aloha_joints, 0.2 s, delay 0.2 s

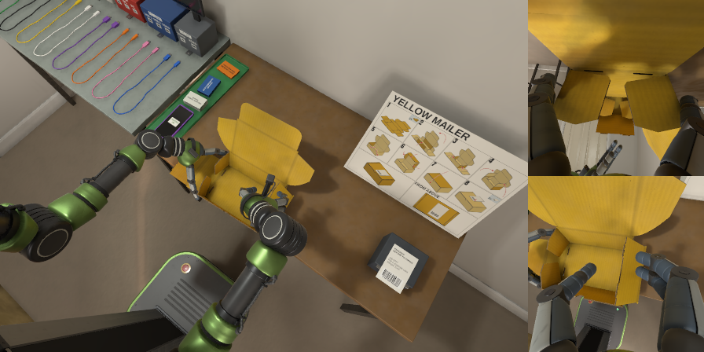R joints 0 -9 113 51 -88 65, 496 -107 981, 52 22 -82, 31 -95 -5, 55, tips 0 -37 145, 12 35 146, -12 35 146. L joints 7 -4 80 59 -47 159, 482 101 837, -1 -72 -69, 100 -1 0, 126, tips 0 96 132, 12 -85 141, -12 -90 138. Torso joints 747. Base. Camera 291 -267 1757, 29 24 -93, 59 -80 -2
[0.124, -0.072, 1.400, 1.026, -0.827, 2.781, 1.00, 0.000, 0.096, 0.132, 0.012, -0.085, 0.141, -0.012, -0.090, 0.138, 0.005, -0.154, 1.981, 0.888, -1.534, 1.139, 0.43, 0.000, -0.037, 0.145, 0.012, 0.035, 0.146, -0.012, 0.035, 0.146, 0.747, 0.000, 0.000, 0.000]

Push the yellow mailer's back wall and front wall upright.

[0.125, -0.073, 1.401, 1.029, -0.827, 2.778, 1.00, 0.000, 0.096, 0.132, 0.012, -0.085, 0.141, -0.012, -0.090, 0.138, -0.319, -0.098, 1.839, 0.652, -1.283, 1.494, 0.43, 0.000, -0.036, 0.145, 0.012, 0.035, 0.146, -0.012, 0.036, 0.146, 0.746, 0.000, 0.000, 0.000]
